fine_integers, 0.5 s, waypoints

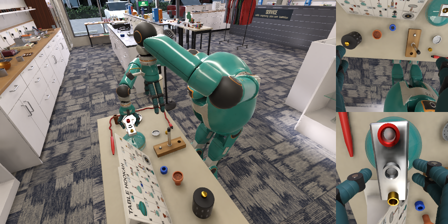R 548 -109 183, 3 1 -100, -100 1 -3, 59, tips 0 -39 145, 12 38 146, -12 38 146. L 463 170 493, -1 0 -100, 0 -100 0, 126, tips 0 75 145, 12 -74 147, -12 -74 147. Base. Camera 614 698 818, -30 -76 -58, -92 40 -4
54750,-10912,18299,-21957,22077,-226,5912,0,-3856,14494,1152,3767,14627,-1152,3765,14621,46325,17025,49296,31396,15,-79,12610,0,7515,14544,1151,-7404,14656,-1152,-7404,14655,0,0,0

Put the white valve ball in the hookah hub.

52490,-5884,23608,-20084,23862,-105,3406,0,-2695,14510,1151,2750,14644,-1151,2749,14638,46279,17032,49364,31415,8,-1,12610,0,7515,14544,1151,-7404,14656,-1152,-7404,14655,-59,-36,1
